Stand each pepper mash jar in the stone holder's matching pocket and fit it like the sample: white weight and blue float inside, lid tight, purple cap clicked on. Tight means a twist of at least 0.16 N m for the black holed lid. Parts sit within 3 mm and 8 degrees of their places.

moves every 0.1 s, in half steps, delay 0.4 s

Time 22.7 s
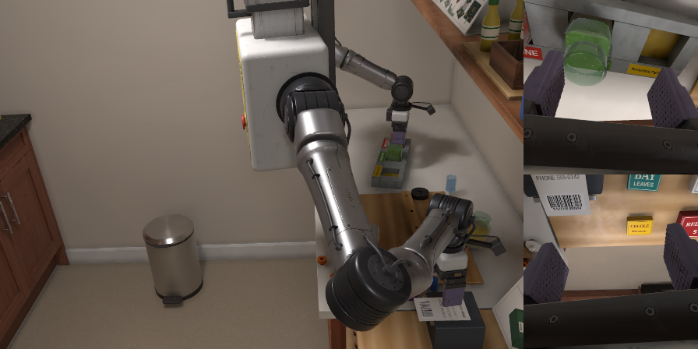C530 R579702473500600500509500400094e529643409 L604721687498600500471500404082e533635700

L538500372501492506500e574530446
L538500372501492506500e576524441
L538498372502494508500
L538498372502494508500
L538500372501494506500
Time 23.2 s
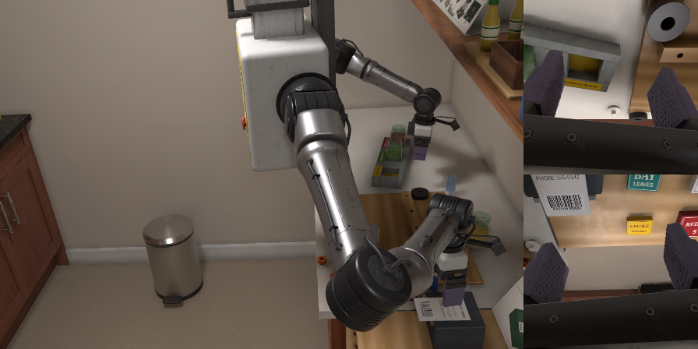C530 R579702473500600500509500400094e529643409 L614721655491600501476499403082e549642691

L539500374501494506500
L539498374502494508500
L538498372502494508500e567512396
L538500372502494508500e561508388
L539500374503494505500e555508380
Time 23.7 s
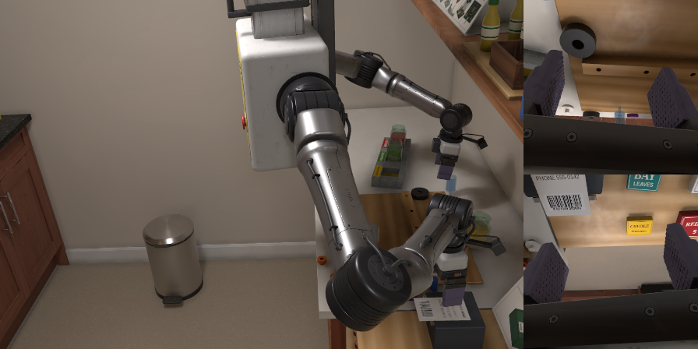C530 R579702473500600500509500400094e529643410 L623721622485599502482499402082e568649673

L538500377501494506500e544506376
L534500383501494506500e537502375
L527508409502494504500
L515524444
L506528477
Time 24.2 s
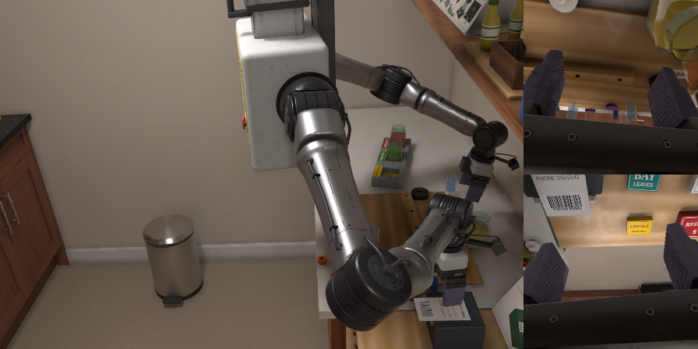C530 R579702473500600500509500400094e529643410 L633720589478598502488500401082e584653645

L502518495500500500500
hold
hold
hold
L499508503503490501500
